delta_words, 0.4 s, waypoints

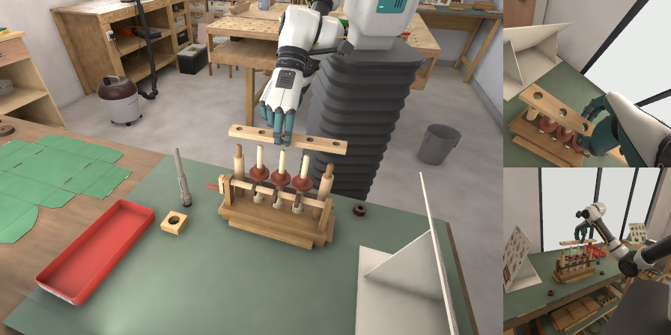R 78 328 501, 1 100 0, -33 0 -95, 26, tips 15 25 124, 24 66 125, 6 66 125, -10 43 56, -22 42 51. Base. Camera 607, 0 65 76, 100 -1 0

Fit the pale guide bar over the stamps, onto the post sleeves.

R left 3 down 11 near 6 tipaway 0 close 15t502523493i498490497m499489496r500500500l500500500 B500500500
